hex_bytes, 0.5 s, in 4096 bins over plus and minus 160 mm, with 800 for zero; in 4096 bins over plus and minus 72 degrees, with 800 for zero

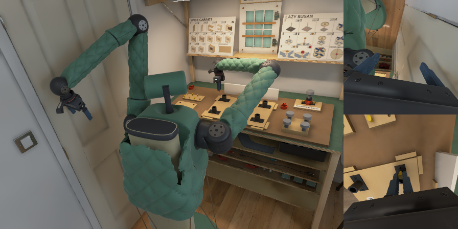R 271 856 1742, 0 100 0, 54 0 84, 12. L -554 565 1050, 3 94 34, -86 -15 48, 110. Base. Camera 991, -7 51 86, 99 14 0

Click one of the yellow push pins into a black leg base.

22A7EB809800800800FF77FF7F47FA800800800000800800800
